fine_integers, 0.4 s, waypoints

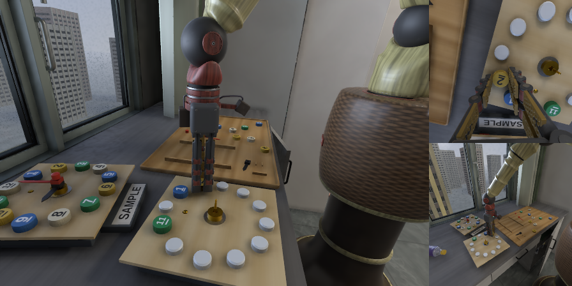R 476 457 69, -1 0 -100, -53 85 0, 31. Base. Camera 300 835 334, 34 -86 -39, -92 -38 5
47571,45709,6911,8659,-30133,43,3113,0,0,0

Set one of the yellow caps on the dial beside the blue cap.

47561,45694,6729,8667,-30158,21,4613,61,-69,0
